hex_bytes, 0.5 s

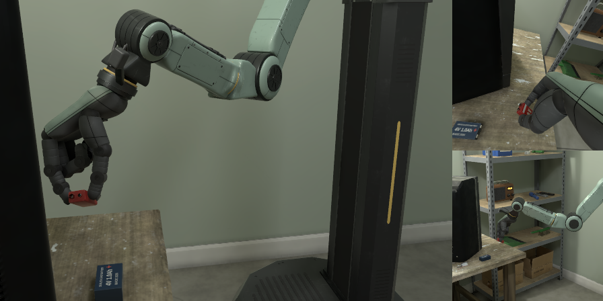R -226 267 670, 12 93 -34, -98 16 9, 11, tips 20 35 148, 21 75 150, 8 54 76, -13 51 67. Camera 1106, 0 29 96, 100 0 0

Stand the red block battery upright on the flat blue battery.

9926EC85491FBB45BFFFF800800800800800800800800800800800800
